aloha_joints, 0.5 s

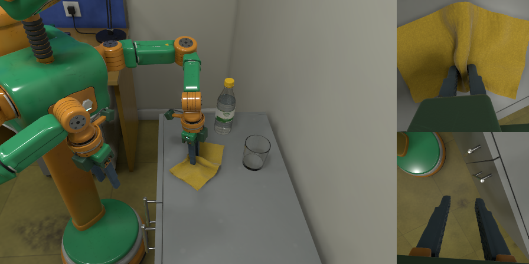R joints 94 30 -72 109 -81 99 -23, 327 -58 142, 3 14 -99, 97 24 7, 36. L joints 92 59 -103 107 83 -76 66, 367 228 14, 8 2 -100, 28 -96 0, 15. Torso joints 726. Camera 761 -264 738, -45 57 -69, 76 65 5
[1.602, 1.025, -1.805, 1.872, 1.450, -1.331, 1.149, 0.19, 1.633, 0.526, -1.256, 1.909, -1.411, 1.737, -0.403, 0.45, 0.726]

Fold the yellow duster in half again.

[1.583, 1.003, -1.807, 1.814, 1.476, -1.326, 1.109, 0.09, 1.635, 0.520, -1.256, 1.898, -1.410, 1.739, -0.406, 0.45, 0.725]
